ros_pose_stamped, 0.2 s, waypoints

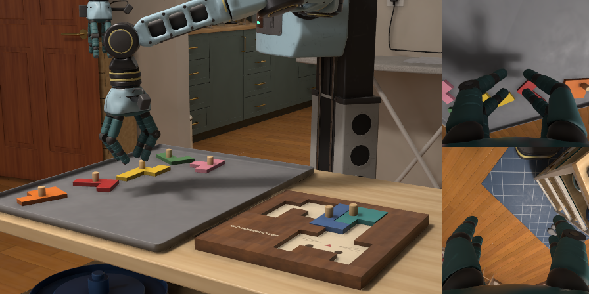R 518 -209 1031, 1 -2 -100, 0 100 -2, 112, tips 19 -66 131, 19 66 131, -19 66 131, -19 -66 131. L 528 386 879, -3 1 -100, 97 26 -2, 23, tips 19 20 131, 19 -20 131, -19 -19 131, -19 19 131. Base. Camera 702 1654 1188, -26 -94 -23, -96 27 -1
right_pose: {position: {x: 0.5177, y: -0.2086, z: 1.0311}, orientation: {x: -0.001, y: 1.000, z: -0.008, w: 0.005}}
right_gripper: {position: 0.1117}
right_thumb: {thumb_x: 0.0186, thumb_y: -0.0659, thumb_z: 0.1311}
right_index: {index_x: 0.0186, index_y: 0.0657, index_z: 0.1312}
right_middle: {middle_x: -0.0186, middle_y: 0.0657, middle_z: 0.1312}
right_ring: {ring_x: -0.0186, ring_y: -0.0657, ring_z: 0.1312}
left_pose: {position: {x: 0.5278, y: 0.3860, z: 0.8794}, orientation: {x: -0.609, y: -0.793, z: 0.003, w: 0.016}}
left_gripper: {position: 0.0233}
left_thumb: {thumb_x: 0.0186, thumb_y: 0.0196, thumb_z: 0.1306}
left_index: {index_x: 0.0186, index_y: -0.0200, index_z: 0.1309}
left_middle: {middle_x: -0.0186, middle_y: -0.0194, middle_z: 0.1310}
left_ring: {ring_x: -0.0186, ring_y: 0.0194, ring_z: 0.1309}
base: {forward: 0.0000, left: 0.0000, turn_left: 0.000}

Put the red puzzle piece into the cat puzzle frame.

right_pose: {position: {x: 0.5190, y: -0.2135, z: 1.0293}, orientation: {x: 0.000, y: 1.000, z: -0.007, w: 0.003}}
left_pose: {position: {x: 0.5294, y: 0.3814, z: 0.8808}, orientation: {x: -0.609, y: -0.793, z: -0.001, w: 0.018}}
left_gripper: {position: 0.0237}
left_thumb: {thumb_x: 0.0186, thumb_y: 0.0201, thumb_z: 0.1306}
left_index: {index_x: 0.0186, index_y: -0.0192, index_z: 0.1308}
left_middle: {middle_x: -0.0186, middle_y: -0.0198, middle_z: 0.1311}
left_ring: {ring_x: -0.0186, ring_y: 0.0198, ring_z: 0.1310}
